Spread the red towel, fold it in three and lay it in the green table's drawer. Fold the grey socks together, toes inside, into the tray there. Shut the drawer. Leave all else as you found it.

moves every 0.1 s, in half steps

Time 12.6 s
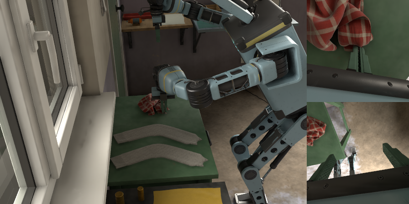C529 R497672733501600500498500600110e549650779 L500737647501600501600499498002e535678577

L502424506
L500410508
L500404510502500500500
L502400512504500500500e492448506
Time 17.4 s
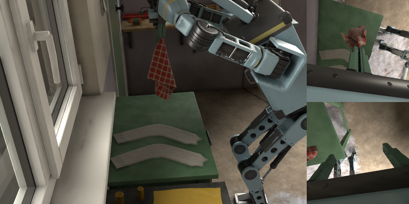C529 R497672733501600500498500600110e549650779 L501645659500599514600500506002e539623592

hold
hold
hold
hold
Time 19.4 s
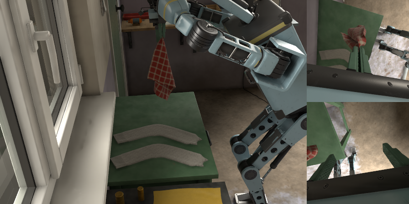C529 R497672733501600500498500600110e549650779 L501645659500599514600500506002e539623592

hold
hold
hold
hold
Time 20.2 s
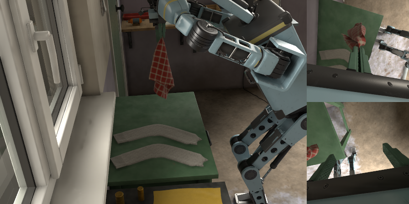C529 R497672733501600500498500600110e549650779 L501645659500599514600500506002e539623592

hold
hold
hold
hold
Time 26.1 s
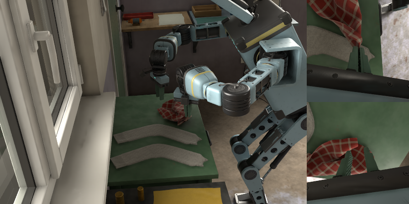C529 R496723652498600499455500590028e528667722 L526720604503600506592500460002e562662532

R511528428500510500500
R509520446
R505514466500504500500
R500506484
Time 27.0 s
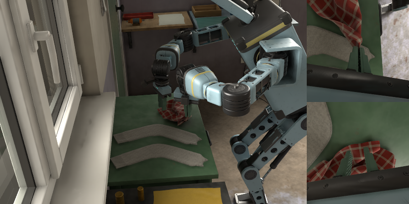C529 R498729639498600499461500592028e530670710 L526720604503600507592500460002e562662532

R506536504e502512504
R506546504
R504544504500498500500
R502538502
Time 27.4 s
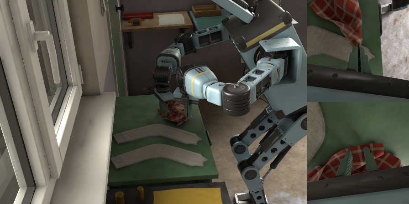C529 R499738640499600499460500592028e530674710 L526720604503600507592500460002e562662532

R500526502
R500516500
R500514500
hold
hold
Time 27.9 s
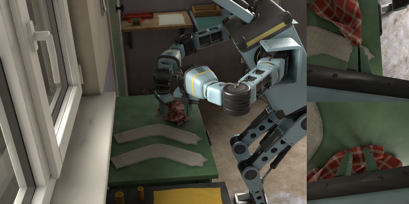C529 R499740640498600500460499592028e531675710 L526720604503600507592500460002e562662532

R500514500498504500490
R500514500498506500490
R500514500498506498490
R502514498498506498491
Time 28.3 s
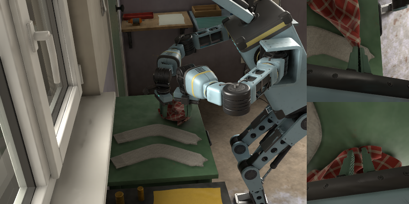C529 R499740640497600500462499593018e530675710 L526720604503600506592500460002e562662532

R504514496498508498491
R504514496496508498495
R504514498496504498495
hold
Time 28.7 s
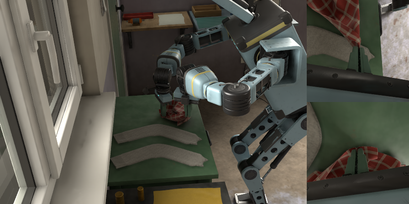C529 R499740640498600499467500595003e530676710 L526720604503600507592500460002e562662532

hold
hold
R504502500 L498496500
R506486504 L498492504
R506456512 L496484508
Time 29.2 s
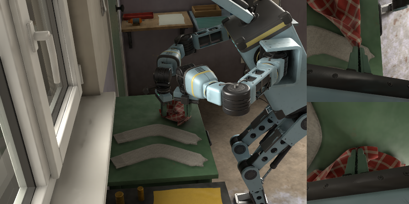C529 R499739640498600499467500594003e530675711 L525720604503600507592500460002e562661532

R506430518e489458528 L496478510
R508416520 L494474512
R510412522 L492474512
R510410524500504500500 L492466516500498500500
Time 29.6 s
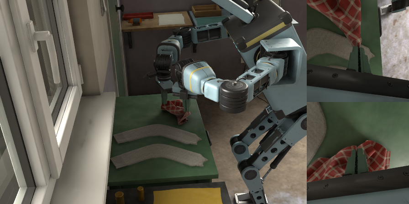C529 R501722645498600499467501594003e528666718 L524714606503600507592500460002e559659534

R511410530500508498500 L490456518498492500500
R513410538500516498500e497452536 L486440524498486500500
R513410546500524498500e501450546 L481428528498480500500
R515408552500528498500e503454546 L479418532496476500500
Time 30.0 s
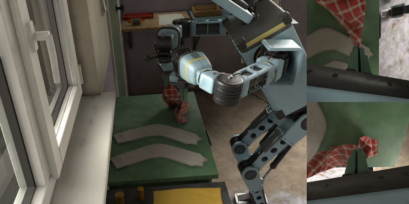C529 R503705651498600499475501597003e528656726 L521704610502600506595500468002e555654539

R517406554500528498500e507452548 L477414532496476500500
R517406556500528498500e511440548 L477412532496474502500
R517408556500530498500 L479412532496474502500
R519410554500530496500e523422546 L479414532496474500500e479444548
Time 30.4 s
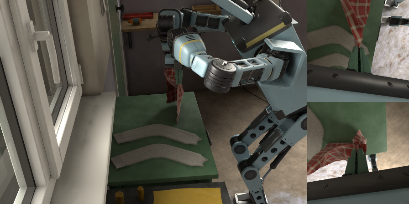C529 R507682665499600499499501600003e530645737 L516683618500600502599500488002e549644548

R521414552500528496500e529418545 L483418532496476498500
R533434545500522494500e527438539 L503442526496480496500
R551468533500516488500e523460534 L530472521498484490500e502468516
R574504518502510482500e515482530 L560506511500490484500e510478498
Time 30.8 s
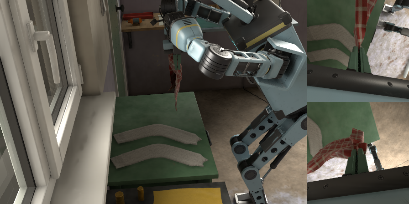C529 R515669675504600499516500599003e536631746 L517671624504600500600496504002e547634555

R588530508502504478500e506508524 L582532506500496480500e510498484
R578550502500500478500e496526518 L576550502500500480500e504522482
R552556501500500482500 L552556501500500482500e498530486
R508562500 L508560500e492532496
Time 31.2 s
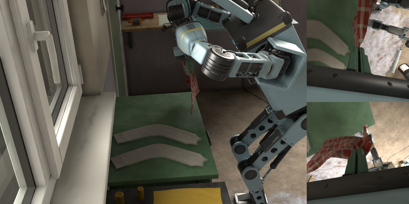C529 R530677676518598500518497598003e536635750 L532679624517599500598483506002e548636552

R468566499 L470564499e488534502
R440568499500500502500 L442566499500500502500e484534510
R428570499500500506500 L430568499500500506500e484532512
R422574498500500510500 L424570496500500508500e484532514
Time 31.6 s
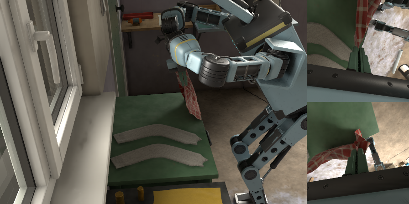C529 R520692676518598500518497598003e533642749 L522693624517599500598483506002e545644553

R420574498500500510500 L422570498500500510500
R418576498500500510500 L420572496500500512500
R416574500500500512500 L420570498500500512500
R418576498500500512500 L422572496500500512500
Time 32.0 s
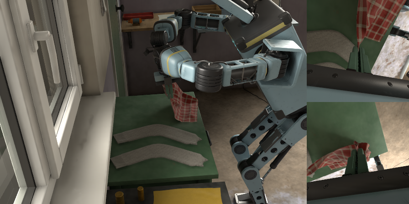C529 R503708675511599500519498598003e531651744 L505709624510599500599490506002e541651558

R420574498500498512500 L424570498500500512500
R424570498500498512500 L426566496500500512500
R428566499500500512500 L428562499500500512500
R430564499500500512500 L432560499500500512500
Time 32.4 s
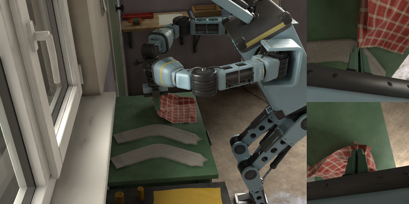C529 R487723675504600500518500598003e529660737 L489723623503600500600497506002e537659564

R432562499500500512500 L434558499500500512500
R436556499500500512500 L438554499500500512500
R444546499500500512500 L444544499500500512500
R458530499 L460530499
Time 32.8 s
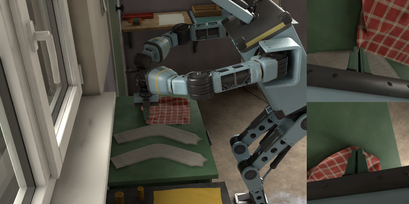C529 R473736674496600499518501598003e528668729 L476735623495600499600505506002e535666571

R474516499500500506500 L476516500500500506500
R488506498 L488506500
hold
R500500500
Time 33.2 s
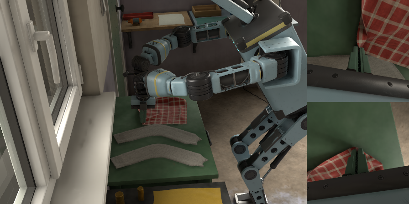C529 R470738674494600499518502598003e528669726 L473737623493600499600507505002e534668573

hold
R500500500500500500519
hold
R500498500
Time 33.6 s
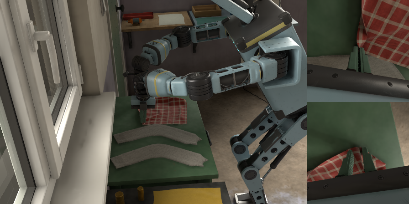C529 R470738674493600499518502598022e528669726 L473737623493600499600507505002e534668573

hold
hold
R500496500
R500490500
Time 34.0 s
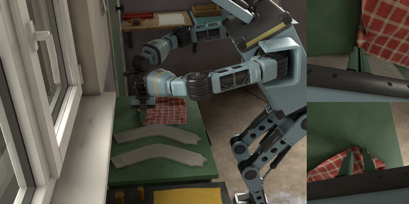C529 R470737674493600499518502598022e528669726 L473737623493600499600507505002e534668573

R500474500
R502460498500500500504
R516452494e498466514
R534452491500498498500
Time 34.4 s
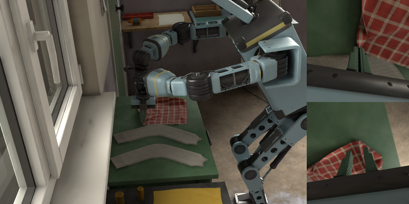C529 R472729673493600499518502598026e528664728 L473737623493600499600507505002e534667573

R558464485500496498500
R582480478500496498500
R597488474502494498500
R601492472502494496500e504486524
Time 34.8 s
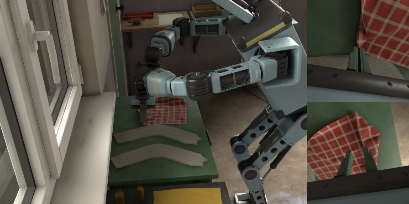C529 R490724669494600500514501599026e529660736 L473737623493600499600507505002e534667573

R601496472500494496500e502486514
R599496470500494496500e502490508
R587498456
R573506439500496498500
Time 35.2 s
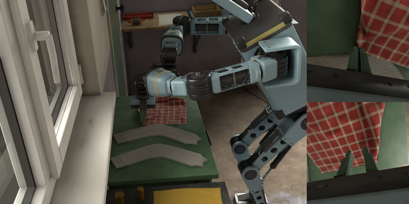C529 R510723661496600500511500599026e529658736 L473737623493600499600507505002e534667573

R554512423500496498500
R538514409500496498500
R528516401500496498500e500510406
R526518399e506510402
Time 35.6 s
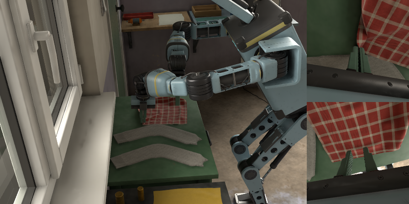C529 R518726642497600500508500600026e528661720 L473737623493600499600507505002e534667573

R526518403500498498500e512514404
R524516412e516514414
R517510434
R511508458498498500500
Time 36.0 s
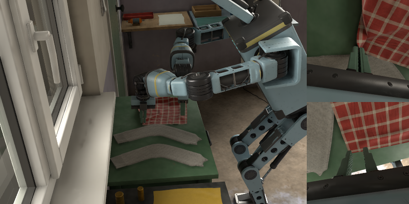C529 R522729626498600501507499600026e531663701 L473737623493600499600507505002e534668573

R504504480
hold
hold
hold
R502512502
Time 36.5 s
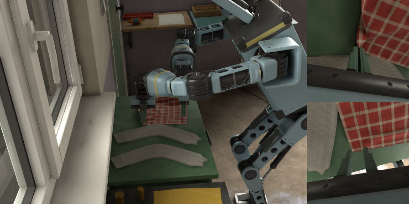C529 R523730624499600500506500600026e532664699 L473737623493600499600507505002e534667573

R504528502
R506542502
R506546502500500502500
R504538502
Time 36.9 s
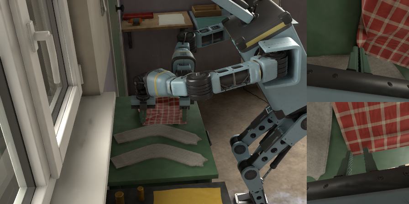C529 R524738624498600500506500600026e532669699 L473737623493600499600507505002e534668573

R502524500
hold
hold
hold
R500506500500504500490
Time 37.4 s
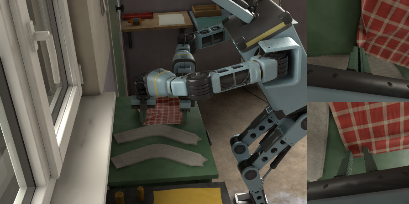C529 R524740624498600500506500600026e532670699 L473737623493600499600507505002e534668573

R500506500500506500490
R500506500500506500490
R500506500500508500492
R500506500500508500494
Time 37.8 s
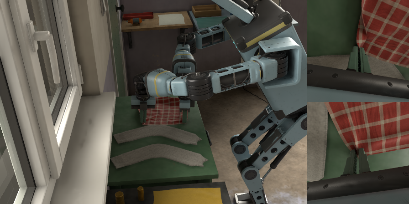C529 R524740624498600500510500599007e532670699 L473737623493600499600507505002e534668573

R500506500500506500500
hold
R500506500500502500500
hold
hold
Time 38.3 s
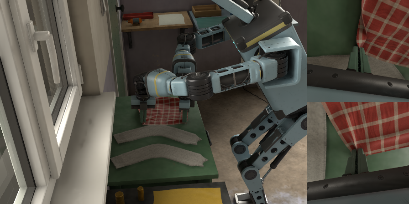C529 R524740624498600500514500599003e532670699 L473737623493600499600507505002e534668573

R498494504500496500500e498488504 L498490500500496498500
R494480510500490498500 L496476500502492496500
R490454520500484498500 L494456500502488496500
R489434526500478498500 L496442500502486494500
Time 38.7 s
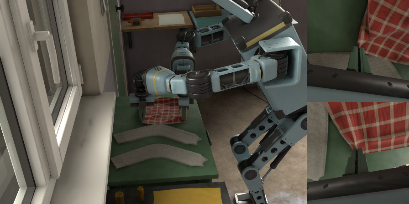C529 R523735626499600500507500600003e531667701 L473732623495600500599505511002e534665573

R487420530500474498500 L494430500500482494500e496462508
R485418534500472498500e489452536 L494430498500480494500e496460510
R479420540502470498500e493450538 L494428500502476494500e496464512
R475422543502468500500 L494426502502472496500e498462512
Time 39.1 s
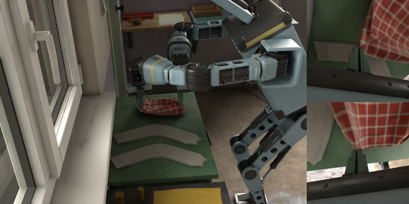C529 R520720632499600500489500599003e529657710 L471719622499600500597501523002e533658575

R471430549502466500500 L496430504502468500500
R465432555502464502500 L496430502500466502500
R463432555502464504500 L496428502500464502500
R465432555502464504500 L496428504502464504500
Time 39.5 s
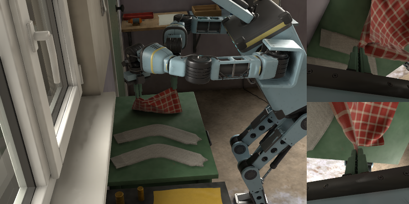C529 R512703645497600500461499592003e528649720 L470701623498600501587502549002e534650576

R465432555502462502500 L496430504502464504500
R463432555502462502500 L496430502500464502500
R463434555502464504500 L496430502500464502500
R463434555502464504500e509466536 L496430504502464504500e506460512
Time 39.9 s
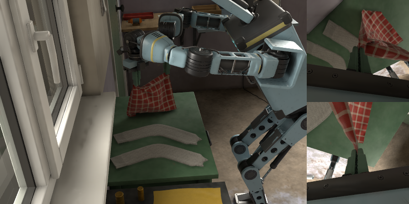C529 R504688657495600500437497578003e529643729 L469686624495600500571503571002e534643578

R461438551504462504500e511466530 L500436506502464506500e508458508
R459444547506462506500 L504440510504466506500
R455452543506464508500 L506448514504466506500
R451456543506464510500 L508452516506464508500
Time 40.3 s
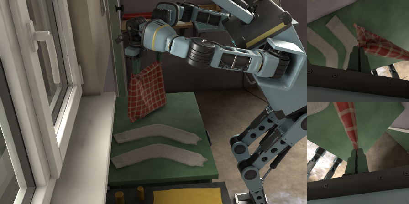C529 R495676667490600501419491557003e532637735 L470673626490600501549504587002e536635580

R451456541506464510500 L508454518506466508500
R453456541506464508500 L508454516506466508500
R453456541508464508500 L510452518506466508500
R453456539508464510500 L510452518506466510500
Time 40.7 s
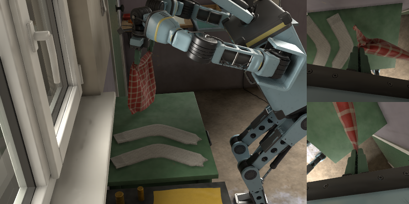C529 R486668675484599501408485536003e533634738 L471664629484599502528503596002e537630580

R453458539506464510500 L508452516504464510500
R451460539506466510500 L506456516504466508500
R443472535506470512500 L492470514506470510500e506476514
R435490525504476512500 L472488509504476512500
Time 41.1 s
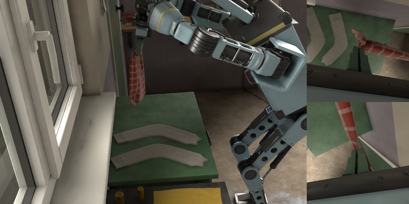C529 R474658684475597500403476509003e534631739 L472654633475597500501500600002e539625582

R424516514504484514500 L444514503502486514500
R412538506504492516500e491516472 L422540498500494514500
R412552502502498516500 L416554496500498514500
R424556500500500516500 L424556496500498516500
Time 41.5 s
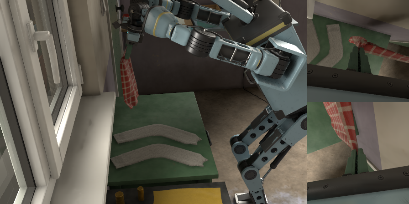C529 R456665685466594499406466501003e532635733 L458660634466594500494498600002e536629589

R460560501500500512500 L460560497
R500560500 L500562498498500506500
R538562501 L538562497e503516438
R562564501500502498500 L562564499500500498500e509514430
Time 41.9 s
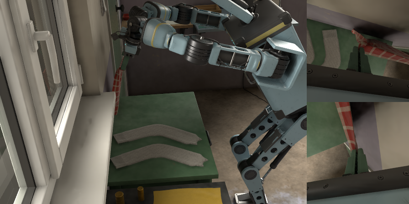C529 R455677685461592499408461501003e531642738 L456673633461592499494499600002e535635584

R574564502500502494500 L576566502500500494500e511514436
R578566502500500492500 L580570502500500492500e509518446
R580568502500500492500e511522550 L582570500500500492500e509520450
R582568502500500492500e511522544 L586572502500500490500e509522456
